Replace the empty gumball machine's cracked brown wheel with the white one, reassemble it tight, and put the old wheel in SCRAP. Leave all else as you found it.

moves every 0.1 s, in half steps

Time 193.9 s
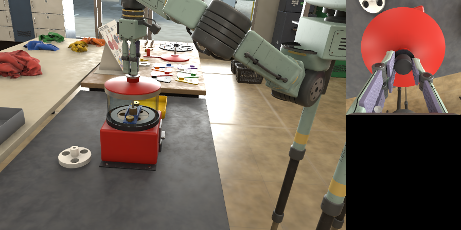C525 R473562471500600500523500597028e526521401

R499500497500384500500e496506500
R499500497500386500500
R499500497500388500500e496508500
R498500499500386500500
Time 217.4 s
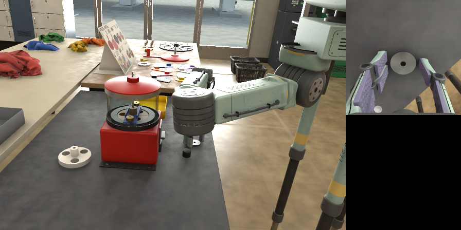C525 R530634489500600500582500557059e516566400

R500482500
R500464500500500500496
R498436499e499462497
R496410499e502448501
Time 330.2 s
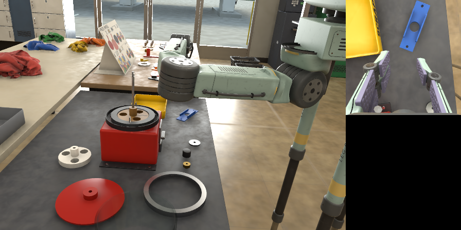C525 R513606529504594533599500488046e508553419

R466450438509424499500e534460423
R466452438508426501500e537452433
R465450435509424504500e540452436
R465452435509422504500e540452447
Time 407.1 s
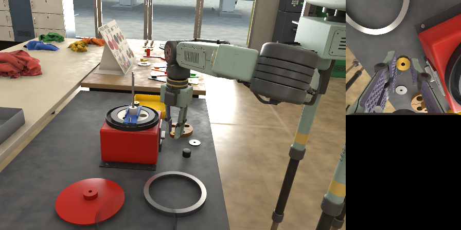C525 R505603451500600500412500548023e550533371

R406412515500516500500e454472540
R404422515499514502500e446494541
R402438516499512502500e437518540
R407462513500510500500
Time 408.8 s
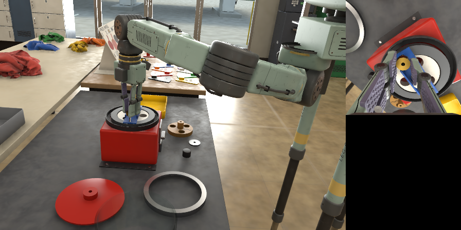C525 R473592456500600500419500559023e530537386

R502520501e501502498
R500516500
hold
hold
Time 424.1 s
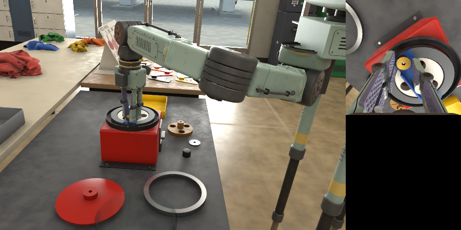C525 R473595456500600500419500559029e529539386

hold
R500500500500510500500
R500500500500546500500e501504498
R500500500500586500500
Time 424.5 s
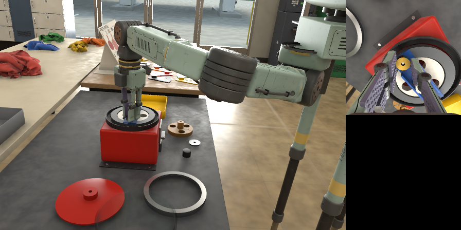C525 R473595456500600500427500568023e529540386

R500500500500608500500
R500500500500614500490e494524500
R500500500500612500500
R500500500500614500500e496516500
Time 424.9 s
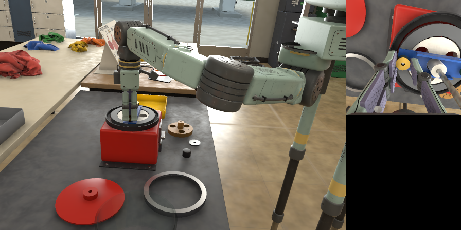C525 R473595456500600500497500600023e528545385

R500500500500612500500
R500500500500612500500e496518500
R500500500500614500500
R500500500500612500500e498514499
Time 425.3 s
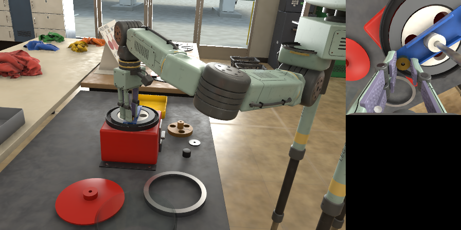C525 R473595456500600500563500578023e527548385

R500500500500612500500
R500500500500606500500e497510501
R499500502500568500500
R499500502500520500510
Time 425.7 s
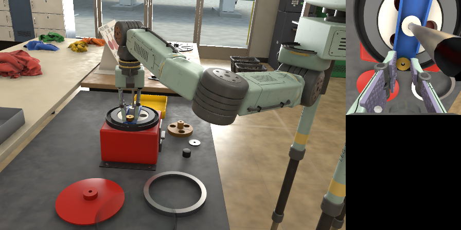C525 R473595456500600500599500514023e527551386

R499498502500460500506
R499498502500414500500e502484501
R500498500500390500500
R501498498500388500500
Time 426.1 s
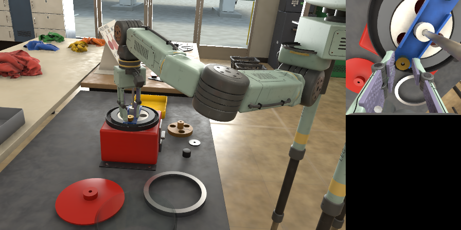C525 R473595456500600500583500556029e527548386

R500502500500386500500e504482500
R500500500500388500500
R501498498500388500500e507476498
R500500500500388500500
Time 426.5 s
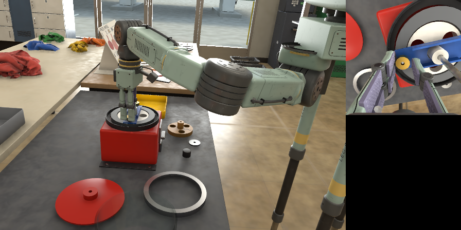C525 R473595456500600500517500598029e528545386

R500500500500386500500
R500502500500388500500e507480498
R500502500500386500500
R500502500500396500487e506478500
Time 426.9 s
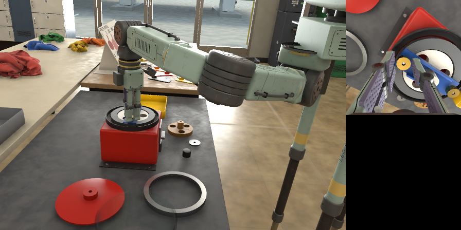C525 R473595456500600500439500580029e529541386

R500502500500436500500
R500500500500482500500
R500500500500542500500
R500500500500586500500e496516499
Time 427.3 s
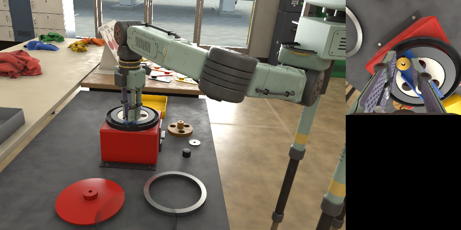C525 R473595456500600500427500568023e529540386

R500500500500610500500
R500500500500612500490e497520497
R500498500500614500500
R500498500500610500500e496520499
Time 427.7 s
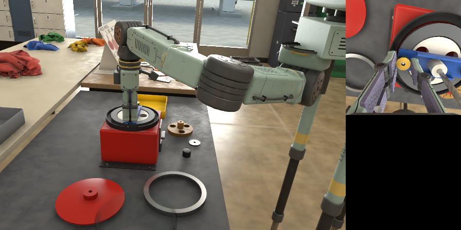C525 R473595456500600500497500600023e528544385

R500498500500612500500
R500498500500614500500e499516497
R500498500500614500500
R500498500500612500500e498512499
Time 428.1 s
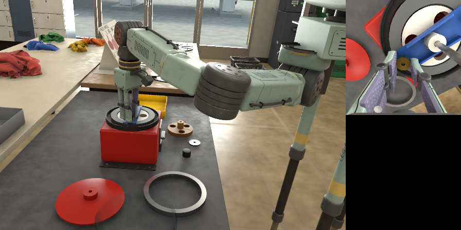C525 R473595456500600500570500571023e527548385

R499498502500612500500
R499498502500606500500e498514499
R499498502500568500500
R499498502500518500510
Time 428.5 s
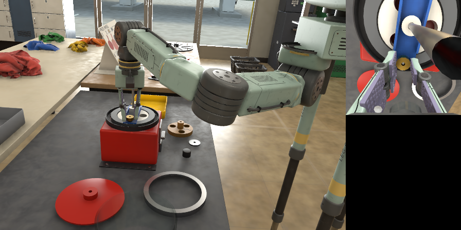C525 R473595456500600500599500513023e527551386

R499498502500458500506
R499496502502414501500e502486501
R500498500500392500500
R501498498500386500500e504478500
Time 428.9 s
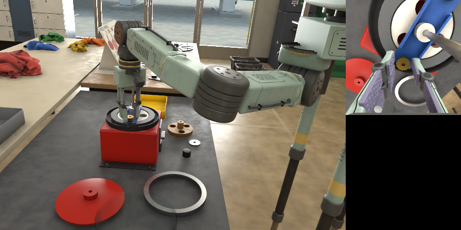C525 R473595456500600500588500548029e527549386

R500500500500388500500
R501500498500388500500e504480500
R500500500502386501500
R500498500502388501500e507478498
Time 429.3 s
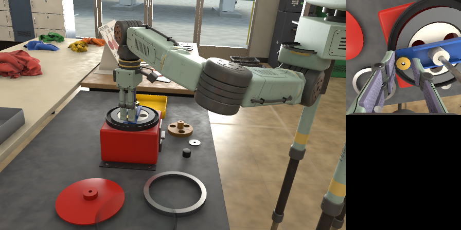C525 R473595456500600500515500599029e528545386

R502500501500390500500
R500502500500388500500e506476500
R500502500500386500500
R500502500500396500486e506480500
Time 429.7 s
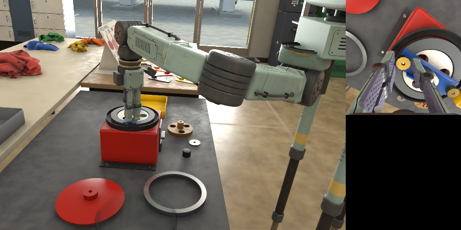C525 R473595456500600500440500580029e529540386

R500502500500434500500
R500502500502482501500
R500500500502542501500
R500500500500586500500e496516499
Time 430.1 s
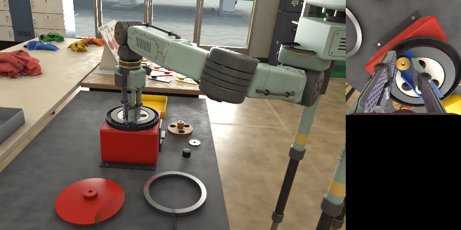C525 R473595456499600500422500563023e529540386

R500498500498610499500
R500498500500614500500e493518502
R500498500500612500500
R500498500500614500500e496516500
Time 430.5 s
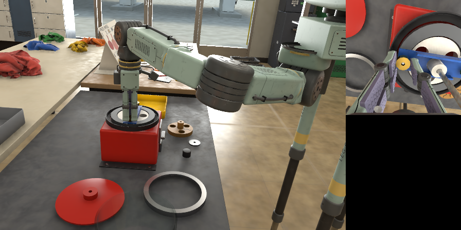C525 R473595456500600500498500600023e528544385

R500498500500612500500
R500498500500614500500e495514502
R500498500500612500500
R500498500500614500500
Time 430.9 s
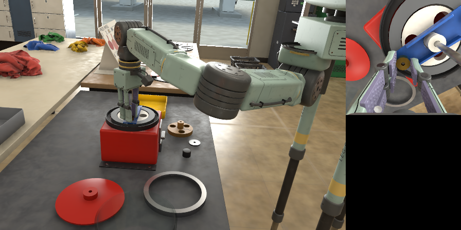C525 R473595456500600500570500571023e528548385

R500498500500612500500e498514499
R499498502500606500500
R499498502500570500500
hold
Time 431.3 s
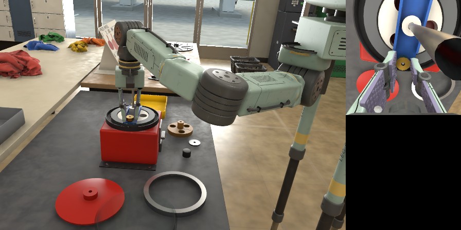C525 R473595456500600500599500511023e527551386

hold
hold
hold
R499498502500492500510
R499498502502454501506e503490499
